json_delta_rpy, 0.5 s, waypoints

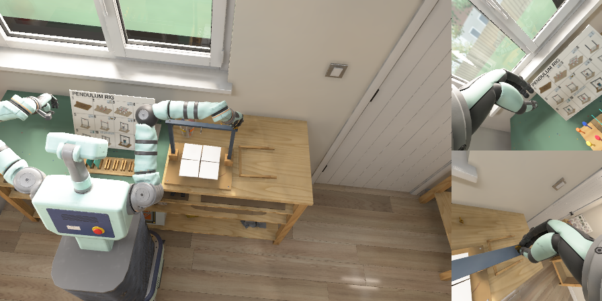R 445 -547 346, 1 1 -100, 61 -79 0, 0, tips 11 36 102, 19 46 103, 5 51 105. L 379 199 420, 17 0 -98, -98 0 -17, 15, tips 12 -25 104, 20 -53 105, 5 -53 105. Base. Camera -418 -492 1486, 54 -2 -84, 7 -99 7

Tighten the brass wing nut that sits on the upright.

{"right": {"position": {"x": 1.2, "y": -0.2, "z": -2.0}, "rotation": {"roll": -0.3, "pitch": 0.4, "yaw": -63.6}, "grip": 0.00, "thumb": {"thumb_x": 3.0, "thumb_y": 5.1, "thumb_z": -2.0}, "index": {"index_x": 0.3, "index_y": -0.5, "index_z": 0.2}, "middle": {"middle_x": -0.7, "middle_y": -5.7, "middle_z": -2.5}}, "left": {"position": {"x": 0.2, "y": -0.4, "z": 0.1}, "thumb": {"thumb_x": 0.0, "thumb_y": -0.1, "thumb_z": 0.0}, "middle": {"middle_x": 0.0, "middle_y": -0.5, "middle_z": 0.2}}, "base": {"forward": 0.0, "left": 0.1, "turn_left": 0.0}}
